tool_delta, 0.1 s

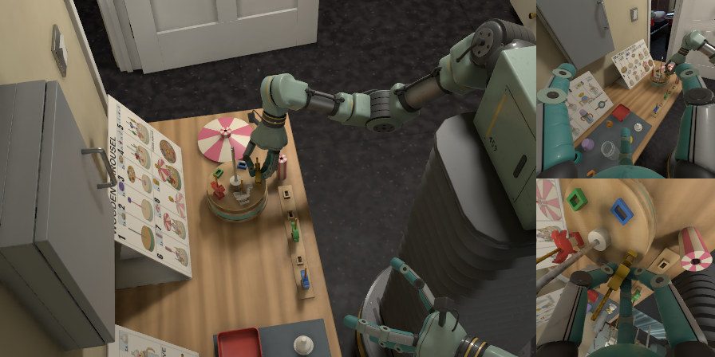R -41 1292 908, -21 91 -36, 98 22 -1, 10, tips 0 -21 150, 7 4 147, -8 5 148. L 162 955 390, -78 25 58, 49 -34 80, 142, tips 0 82 147, 71 -41 147, -71 -41 147. Base. Camera 1406, -2 82 57, 100 2 0

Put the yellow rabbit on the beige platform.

R499501504500500500490t500510497i498492497m502493498 L500500500 B500500500
